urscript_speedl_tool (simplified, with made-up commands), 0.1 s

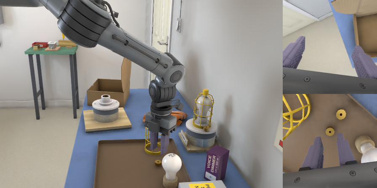R 73 473 755, 0 100 0, 78 0 -62, 30. L -160 241 1553, 42 90 13, -39 31 -87, 94. Base. Camera 549, 1 35 94, 100 -3 0

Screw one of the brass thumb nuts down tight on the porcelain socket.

right: speedl(in_tool([0.000, 0.000, 0.096, -0.02, -0.04, -0.05]), a=5)
right: rq_move(174)
left: speedl(in_tool([0.000, 0.000, 0.000, 0.00, 0.00, 0.00]), a=5)
left: rq_move(0)
set_base([0.000, 0.000, 0.00])
